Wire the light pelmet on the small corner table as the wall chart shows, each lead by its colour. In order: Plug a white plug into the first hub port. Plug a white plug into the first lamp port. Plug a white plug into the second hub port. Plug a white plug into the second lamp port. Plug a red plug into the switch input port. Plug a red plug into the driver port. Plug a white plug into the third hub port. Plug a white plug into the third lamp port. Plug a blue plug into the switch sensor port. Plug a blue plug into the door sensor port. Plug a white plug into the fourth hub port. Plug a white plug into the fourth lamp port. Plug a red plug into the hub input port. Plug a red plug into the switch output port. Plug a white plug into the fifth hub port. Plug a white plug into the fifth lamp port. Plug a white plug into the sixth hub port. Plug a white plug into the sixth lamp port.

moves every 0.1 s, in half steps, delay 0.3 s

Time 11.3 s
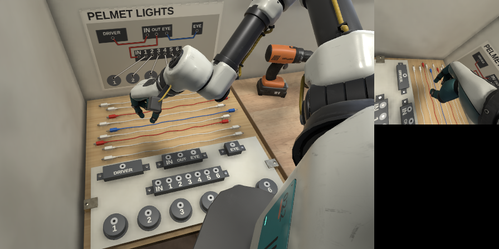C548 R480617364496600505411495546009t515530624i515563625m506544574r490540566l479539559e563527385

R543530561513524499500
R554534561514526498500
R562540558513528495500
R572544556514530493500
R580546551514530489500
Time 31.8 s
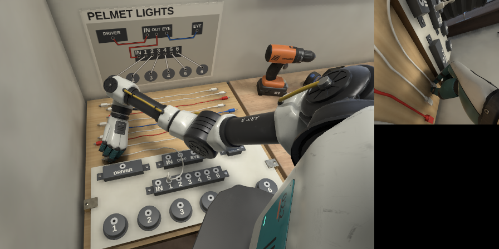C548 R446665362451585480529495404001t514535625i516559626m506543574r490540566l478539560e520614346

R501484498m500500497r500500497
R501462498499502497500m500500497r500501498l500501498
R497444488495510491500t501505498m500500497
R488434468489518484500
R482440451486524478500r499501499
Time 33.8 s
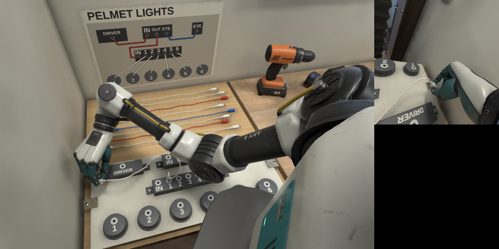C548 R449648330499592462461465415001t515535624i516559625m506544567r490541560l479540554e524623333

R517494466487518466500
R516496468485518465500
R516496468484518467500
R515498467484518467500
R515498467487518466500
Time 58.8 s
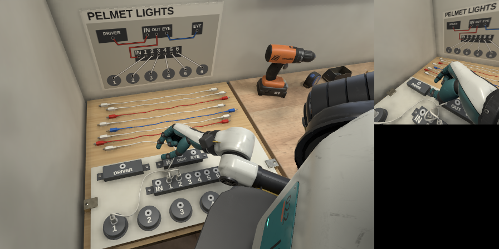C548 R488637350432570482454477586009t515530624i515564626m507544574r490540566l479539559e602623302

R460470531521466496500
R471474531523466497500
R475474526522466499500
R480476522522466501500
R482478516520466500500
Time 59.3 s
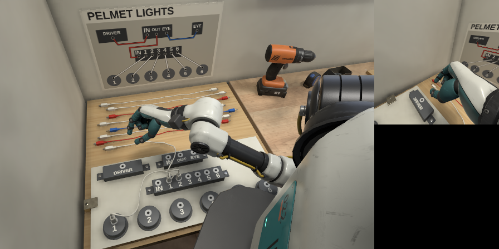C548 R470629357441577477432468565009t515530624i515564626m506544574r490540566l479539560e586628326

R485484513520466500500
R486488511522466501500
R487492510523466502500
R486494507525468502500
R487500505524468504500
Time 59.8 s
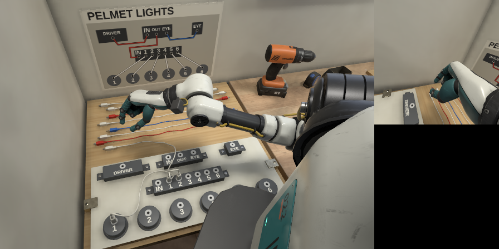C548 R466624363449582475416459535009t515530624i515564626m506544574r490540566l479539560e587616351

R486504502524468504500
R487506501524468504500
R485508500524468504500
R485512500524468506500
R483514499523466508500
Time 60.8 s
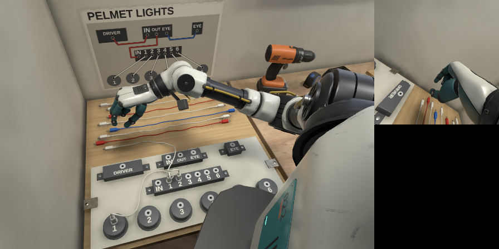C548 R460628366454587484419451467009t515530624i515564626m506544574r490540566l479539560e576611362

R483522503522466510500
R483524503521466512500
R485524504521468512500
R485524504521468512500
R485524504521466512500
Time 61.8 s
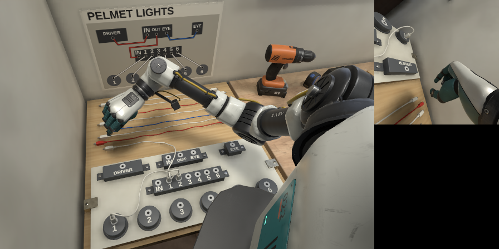C548 R452640369446583487462463415009t515530624i515564626m506544574r490540566l479539560e552616358

R489524506520466513500
R489524506520466513500
R490524509521468512500
R490522507519468511500
R493520506517470510500
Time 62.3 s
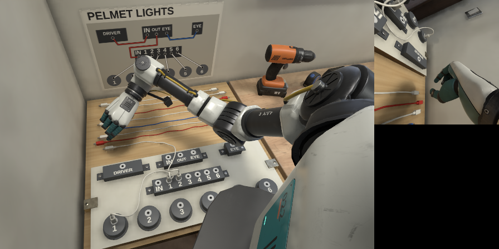C548 R448648371441579484496477403009t515530624i515564626m506544574r490540566l479539560e536614356

R496516505514472508500
R497510501512478507500
R499506497508484506500
R501502498505490502500
hold
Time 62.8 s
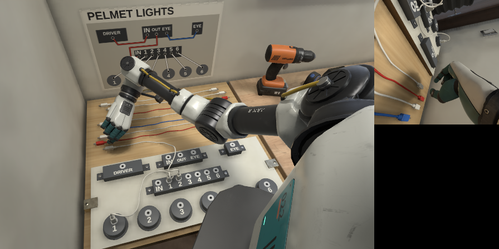C548 R446653373439577480521490403009t515530624i515564626m506544574r490540566l479539560e527611355

hold
hold
R500496496
hold
R502496495
R504494495
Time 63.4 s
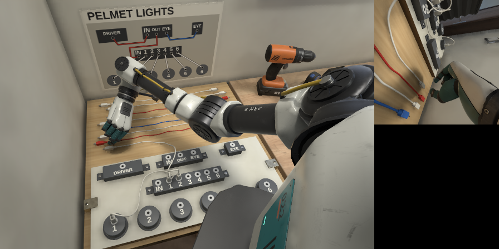C548 R445655373439576477529495404009t515530624i515564626m506544574r490540566l479539560e523609355

hold
hold
hold
R497514497500498500500
R493532495500496500500
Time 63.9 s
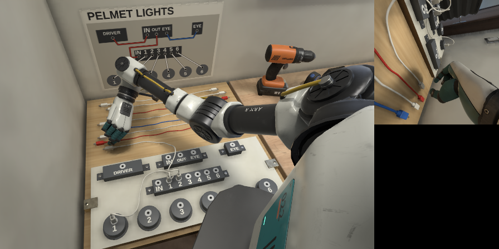C548 R446654373439576478529495404009t515530624i515564626m506544574r490540566l479539560e524610355

R492544492500496500500
R495542496
R499532497
R502522496
hold
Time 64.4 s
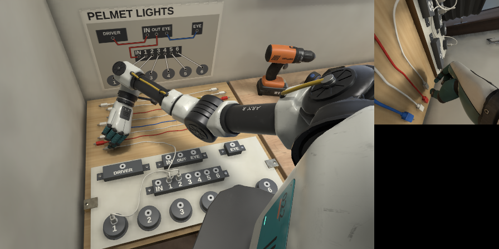C548 R444660372439576476531494405009t515530624i515564626m506544574r490540566l479539560e520608354

hold
hold
hold
hold
R503498499
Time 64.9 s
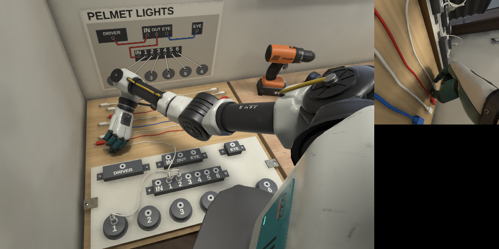C548 R444666372440576476531495405009t515530624i515564626m506544574r490540566l479539560e517606353

hold
Rt501499501
R503496499
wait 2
R499498497t501505500i500494500
Rt501506500i501494500
Rt501506500i501493500
Rt501506500i501493500
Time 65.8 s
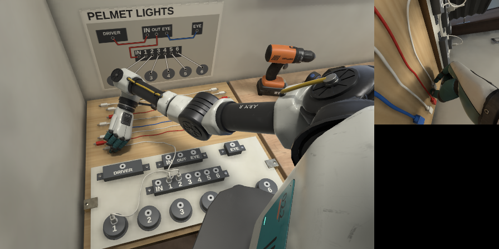C548 R444666372439576476531495405008t514530625i515564626m506544574r490540566l479539560e517605353

R501496494t502504499i501496499
Rt502508497i501492496m500500498r500500498l500500499
Rt503513495i502488495m500500497r500500497l501500497
Rt502509497i501492497m500500497r500500497
Rt502506498i501496498m500500497r500500497l501500497
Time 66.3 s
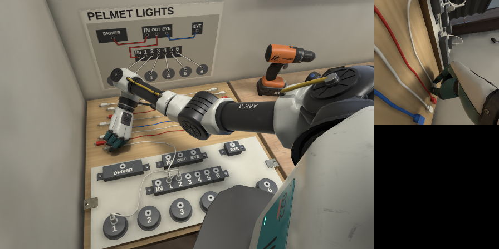C548 R444666372440576476531495405002t514534625i516558626m506544574r490540566l479539559e516605353

R501486498i501495498m500500497r500500497
R501466498m500500497l500501498
R500446489496506494500t501505499m500500497r500501498
R502432470491510485500
R502430451487514479500t501506498r500501499
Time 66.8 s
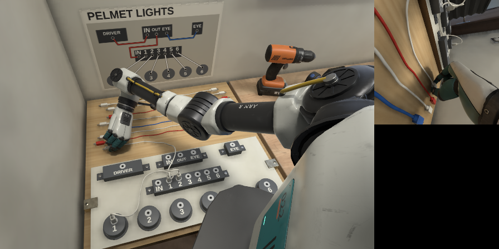C548 R444665372440576476531495405001t514535624i516558625m507544569r490540561l479539555e517605353

R503432438485516476500t501508498i501493498m500500499r499501499l500501499
R504440432483518473500t501509498i501492498m500500498r499501498
R504444432483518473500t501509497i501490497m500500497l500501498
R504446432483518473500t501510497i501489497r500501498
R504448432483520473500t501509497i501491497m500501498r500501498l500500498
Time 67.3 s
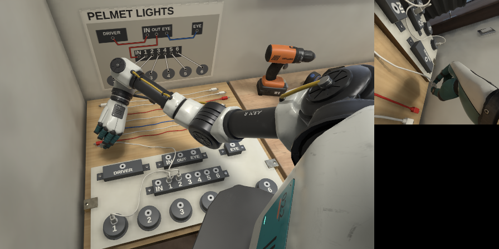C548 R445650363449582475519483403001t514535624i516558625m507544566r490541559l479541554e524612351

R505450430483520473500t501506498i501495498r500501499l500500499
R507452431483518473500m500500501r500500501l500500501
R507452435483518473500t501506499m500499502
R507454435483518473500t501505499m500499503r500500502l501499502
R507460444486516476500
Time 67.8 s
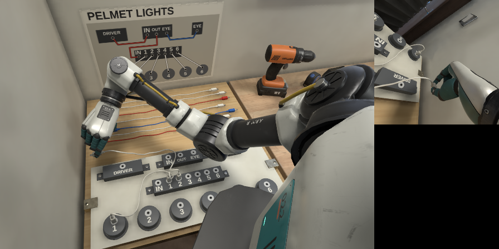C548 R446638346465589471497468405002t514535624i516558625m507545563r490542557l478541552e527617346

R506468457489512480500
R503478473493508486500
R502488486
hold
hold
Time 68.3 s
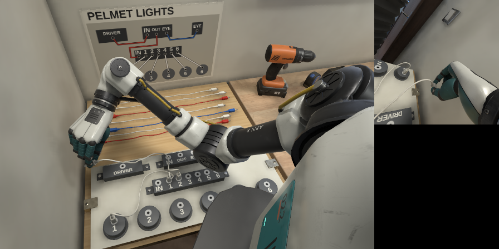C548 R448628333479591464477460411001t514535624i516558625m507544566r490542559l479540554e527621340

hold
B496502500
B486507500
B472514501
B461520501
B453524501
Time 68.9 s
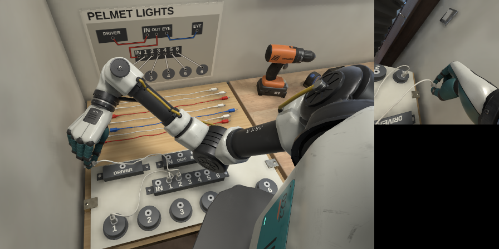C548 R448628332480591463476459412001t514535624i516558625m507544566r490542559l479540554e528621337

B453524500
B458522500
B469516500
B484508500
hold
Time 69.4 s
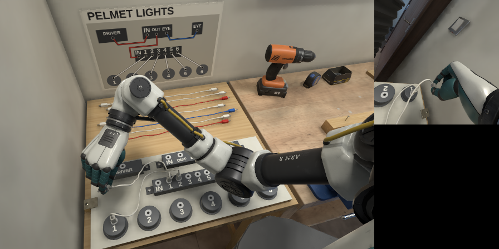C548 R463627313480591464476460412001t514535624i516558625m507544566r490542559l479540554e541621322

hold
hold
hold
hold
hold
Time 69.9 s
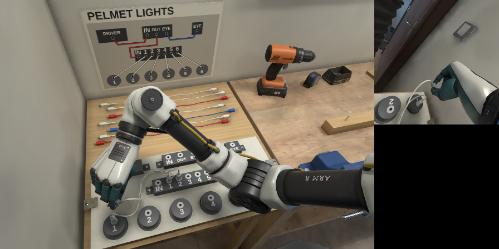C548 R468628308480591464476459412001t514535624i516558625m507544566r490542559l479540554e546620315

hold
hold
hold
hold
hold
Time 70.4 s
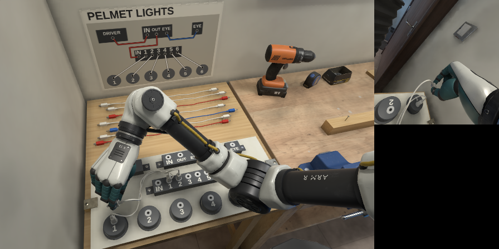C548 R468628307480591464476460412001t514535624i516558625m507544566r490542559l479540554e547621315

R503488484498504495500
R506480472493508486500
R507472459488514477500
R509470456487518470500
R512472459486520468500
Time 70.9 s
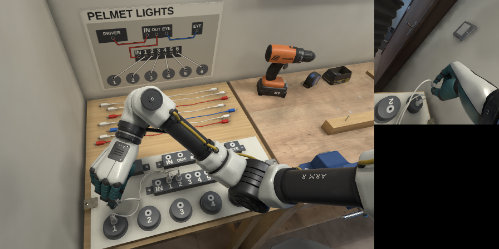C548 R468627307481591463475459412001t514535624i516558625m507544566r490542559l479540554e547621314

R515482472487518466500
R520496494487518466500
R525512513488518464500
R527524532489520465500
R528534541490520463500
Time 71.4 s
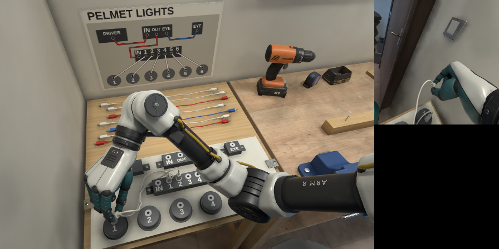C548 R471622298497589455453459422001t514535624i516558625m507544566r490542559l479540554e546623310

R527540547490518463500
R527546547490518463500
R524550545491518465500
R519552541491518465500
R511552529491516465500
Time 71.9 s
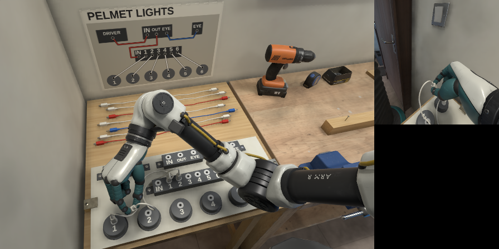C548 R478628305516582446430471435001t514535624i516558625m507544566r490542559l479540554e553623317

R505548518492516468500
R499540506494514475500t502507498
R497532501495510482500t502506498i501495499
R496520498496506489500
R497510497499504493500
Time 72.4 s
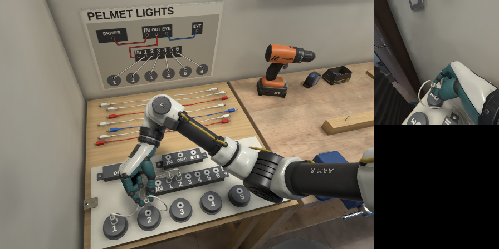C548 R483641314530570435415489448001t514535624i516558625m507544566r490542559l479540554e556622321

hold
hold
hold
R503508497
R505520498
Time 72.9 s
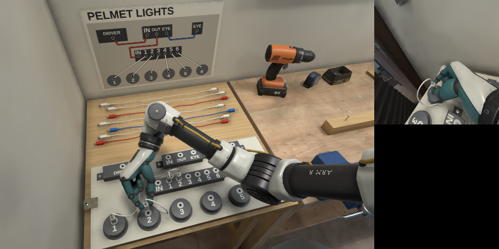C548 R482646314533565431411497454001t515535624i516558626m507544566r490542559l479540554e555622320

R505526498
R503522497
R502514496
R501508498
hold
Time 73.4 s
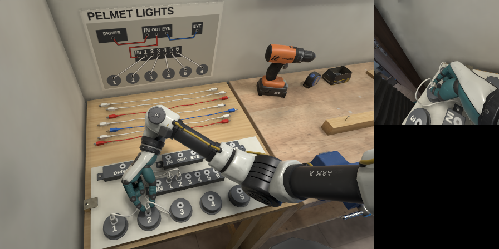C548 R483651314533565431411496454001t515535624i516558626m507544566r490542559l479540554e555622319

Rt499505499
Rt499506499i500493498
Rt500507498i501492497m500500499r500500499l500500499
Rt500509498i501491497m500500498r500500498l500501499
Rt501516495i502484494r500500499
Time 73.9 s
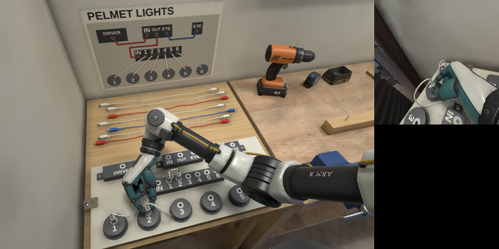C548 R483652315533565431412496454001t515535624i516558626m507544566r490542559l479540554e555622319

Rt502518493i503483493r500501499l500501499
R502500496t502521492i504480492m500501499r500501499
R502502496t502523490i504477489m500501498l500500499
R502502496t501515494i500484493r500500498l500500499
R500502496t501516494i497483492
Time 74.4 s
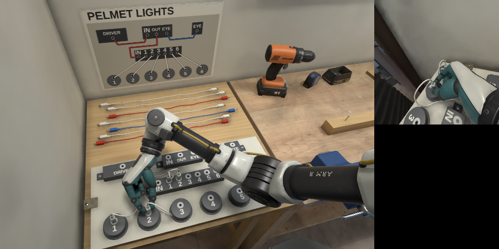C548 R483652315533565432412496454000t515536624i517557626m507544565r490543558l478542552e555622319

R500504496t503520493i500480491
Rt504523491i503478490
Rt504526489i504475488
Rt504528487i502472486
hold
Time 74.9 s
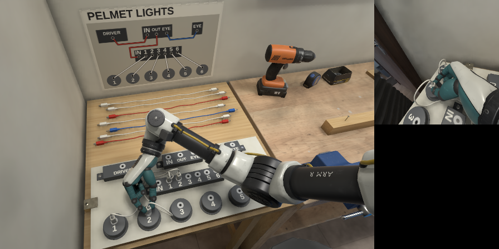C548 R483653315533565432412497454000t515536624i520557625m507545563r490543556l478542551e555622318

Ri505473486
hold
hold
R502506496
R500510496
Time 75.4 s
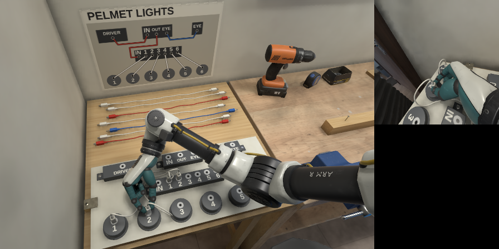C548 R483653315533565432412496454000t514537624i516557625m507545563r490543556l478542551e555622318

R502512496
R503514497
R503516497
R505516498t501527488
hold
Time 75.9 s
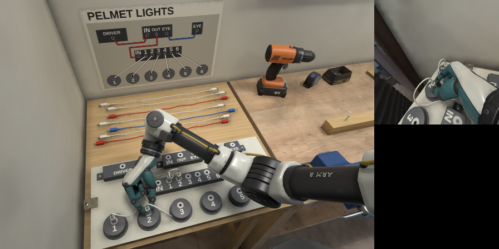C548 R482654314533565431412496454000t516537624i516557625m507545563r490543556l478542551e554622318

hold
R502504496t500514495i503485494
R500500496t501500500i500499500
R500498496t500498500i499502500
R500496496t500496500i499504500
Rt499495500i499505500m500500502r500499502l500500501
Rt498495500i499505500m500501504r500498506l500500503
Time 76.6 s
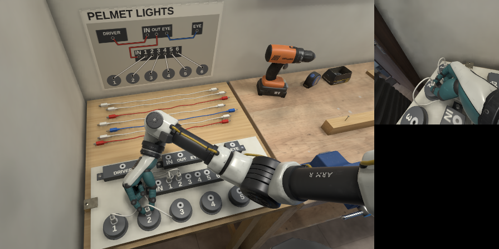C548 R482655315533565432411496454002t517535624i516558626m507545563r490543556l478542551e554622318

Rt499497500i500502500m500499504r500498506l501499504
Rt499499500i500501500m499498507r500499502l501498506
R501496498r500499503
R498486505m500501504r500499503l501499503
R493470516m500500502r500500502
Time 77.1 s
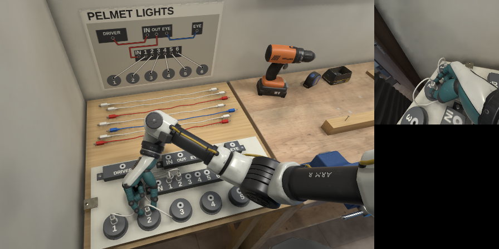C548 R482655314533565432411497454010t516529624i515564625m507545567r490540561l478541555e554622318

R485448528508504497500m500500502r500500502l500500501
R482428536517510492500
R484426537523516488500m500500502
R492442534525520487500m500500501r500501501
R502462534528522486500
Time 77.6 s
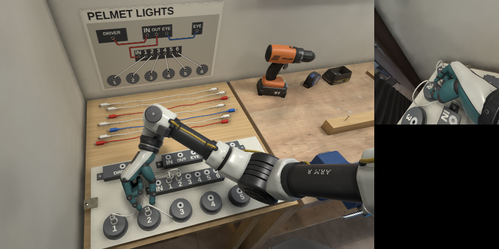C548 R480648319533567433411499455010t515529624i515565626m506543573r490540565l479539559e552620321

R513476539530522487500
R520486544531524485500
R525492546529524484500
R529494548528522486500
R533498550528522486500
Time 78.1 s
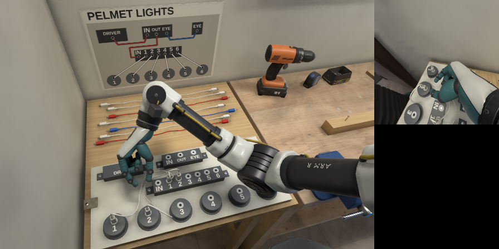C548 R480638329530577444405518474010t515529624i515565626m506543574r490540566l478539559e554618325

R536500551530522487500
R540502553531524485500
R542502554531524485500
R543504552528524486500
R543506552530522487500
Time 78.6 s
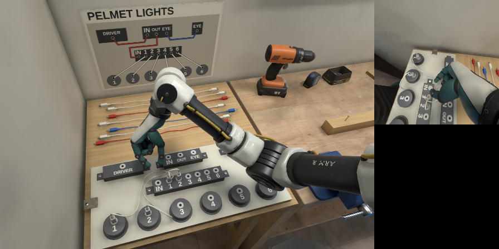C548 R487638341530585457405532497010t515529624i515565626m506543574r490540566l478539559e559618327

R544506553530522487500
R546506553530524487500
R546506553530524487500
R548508554530524487500
R550510555530524487500
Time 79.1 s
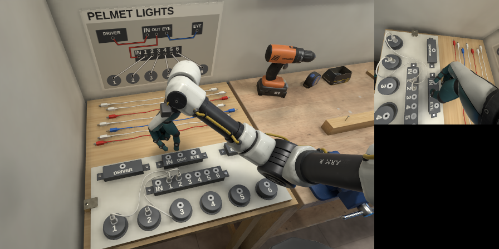C548 R497640356533590472412540525010t515529624i515565626m506543574r490540566l478539559e567619329

R550512555530524487500
R552514556532522488500
R551514558532522488500
R552516556531524490500
R552516556531524490500
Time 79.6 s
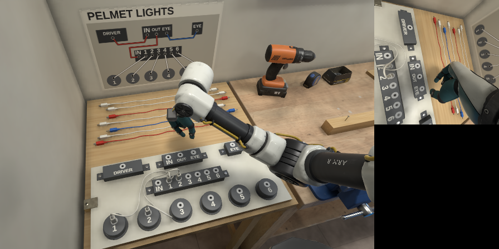C548 R510643371539591487425539553010t515529624i515565626m506543574r490540566l478539559e574619330

R553516554531524490500
R552516556533522490500
R551516553533522490500
R552516551533522490500
R550516551533524490500
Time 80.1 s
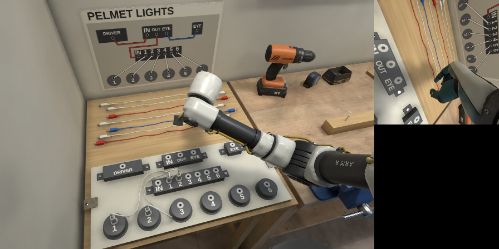C548 R523647386546589502441529576010t515529624i515565626m506543574r490540566l478539559e582620330

R546516544531522490500
R541516540530520491500
R534512532525518494500
R528508526520514494500
R519504515515510496500
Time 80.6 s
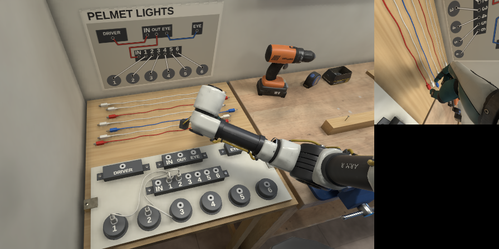C548 R536652400555582516459510591010t515529624i515565626m506543574r490540566l478539559e586621328

R512502508510506498500
R505500502505502498500
R500498500503500499500
hold
hold
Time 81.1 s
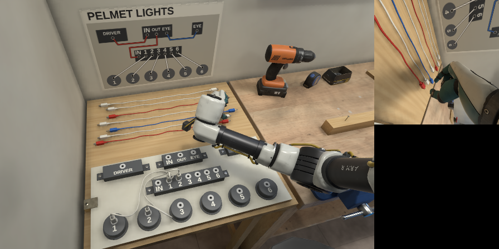C548 R543654406560577522470497595010t515529624i515565626m506543574r490540566l478539559e587622327

hold
R505514498
R512532497500498500500
R512544497
R508542497500496500500
R503534497
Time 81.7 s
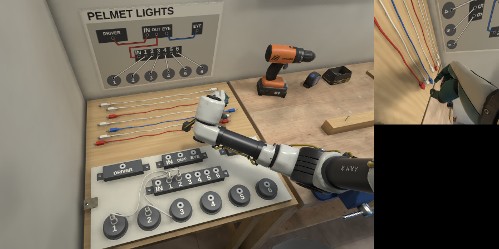C548 R543655407560576523470496595010t515529624i515565626m506543574r490540566l478539559e587622326

R501524498
R501510498
hold
hold
hold
